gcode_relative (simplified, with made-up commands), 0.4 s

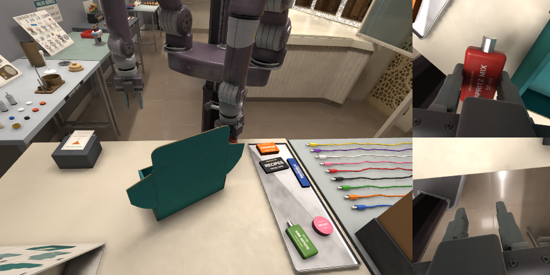R 315 -263 174, -1 0 -100, 50 -86 0, 42. L 319 136 120, -19 4 -98, 85 -50 -18, 49. Base. Camera 857 212 581, -74 -22 -64, -33 94 6

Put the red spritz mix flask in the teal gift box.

T1 G91 G1 X0.2 Y0.5 Z0.1
T2 G91 G1 X93.5 Y-51.3 Z-5.7 A-1.8 B-8.3 C-6.7 S39.2
